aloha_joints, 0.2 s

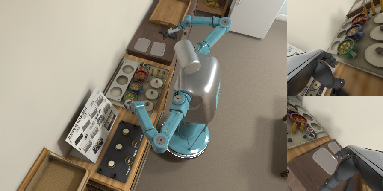R joints 73 128 -57 133 110 -45 -1, 360 -444 175, 0 0 -100, 99 17 0, 96, tips 15 -12 123, 21 106 124, 4 106 125. L joints 80 88 -65 136 76 -55 21, 446 287 97, 0 0 -100, -86 51 0, 51, tips 15 -14 124, 24 -80 125, 7 -79 125. Torso joints 162. Base. Camera 97 1104 1579, 17 -54 -82, -94 -34 3
[1.396, 1.528, -1.136, 2.370, 1.330, -0.967, 0.369, 0.53, 0.015, -0.014, 0.124, 0.024, -0.080, 0.125, 0.007, -0.079, 0.125, 1.280, 2.241, -0.992, 2.319, 1.912, -0.782, -0.019, 1.00, 0.015, -0.012, 0.123, 0.021, 0.106, 0.124, 0.004, 0.106, 0.125, 0.162, 0.000, 0.000, 0.000]

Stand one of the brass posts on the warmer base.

[1.493, 1.291, -1.174, 2.384, 1.291, -1.087, 0.437, 0.54, 0.014, -0.013, 0.124, 0.024, -0.079, 0.125, 0.007, -0.079, 0.125, 1.282, 2.242, -0.993, 2.319, 1.914, -0.782, -0.022, 1.00, 0.015, -0.012, 0.123, 0.021, 0.106, 0.124, 0.004, 0.106, 0.125, 0.162, 0.000, 0.000, 0.000]
